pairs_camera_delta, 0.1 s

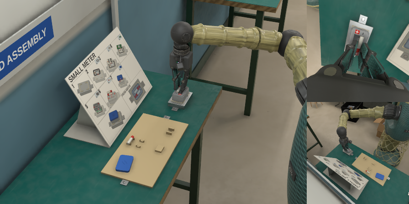R 110 -72 1931, 1 82 58, -92 -22 32, 14. Camera 1936, -1 -81 -58

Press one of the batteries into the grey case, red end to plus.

position x=+0 y=+1 z=+0 rotation rx=-0.1 ry=+0.0 rz=+0.0 grip=+10
